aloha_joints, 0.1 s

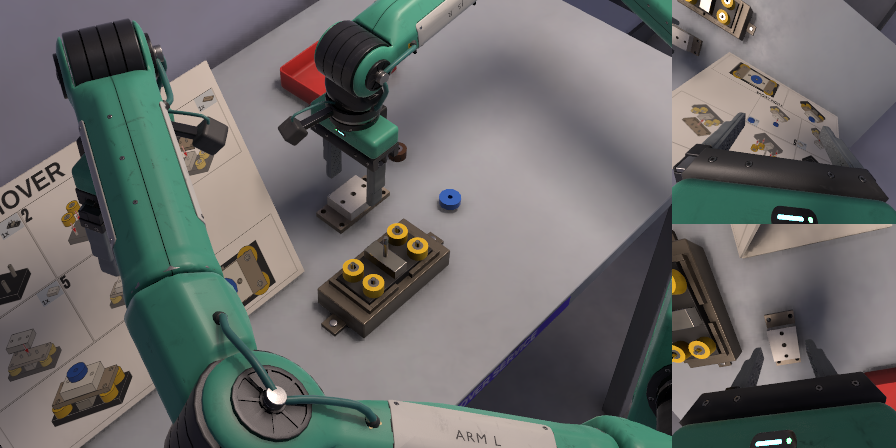R joints 102 35 -103 105 -83 81 -2, 563 -132 48, 0 0 -100, 94 -34 0, 62. L joints 117 30 -102 77 -67 97 -134, 661 181 251, 0 0 -100, 0 100 0, 110. Torso joints 539. Camera 172 745 1073, 28 -59 -76, -91 -42 -1
[2.050, 0.522, -1.788, 1.348, -1.177, 1.690, -2.337, 1.00, 1.772, 0.613, -1.804, 1.829, -1.444, 1.413, -0.035, 0.57, 0.539]

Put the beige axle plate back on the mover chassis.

[2.050, 0.521, -1.788, 1.348, -1.177, 1.690, -2.337, 1.00, 1.746, 0.610, -1.815, 1.825, -1.470, 1.393, -0.034, 0.57, 0.539]
